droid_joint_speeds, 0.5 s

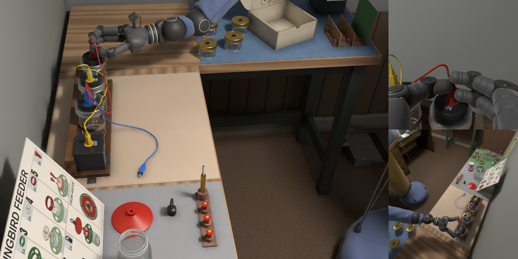R joints 43 64 -77 75 35 -11 169, 972 -702 172, 99 -10 -2, -10 -100 0, 0, tips 0 -13 159, 15 4 160, -15 13 159. Torso joints 839. Camera 1262 559 953, -34 -67 -66, -89 45 1

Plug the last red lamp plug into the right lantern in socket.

[-0.01, 0.00, 0.04, 0.01, -0.03, 0.01, -0.01, 1.00, 0.000, 0.000, 0.000, 0.000, 0.000, 0.000, 0.000, 0.000, 0.000, -0.002]
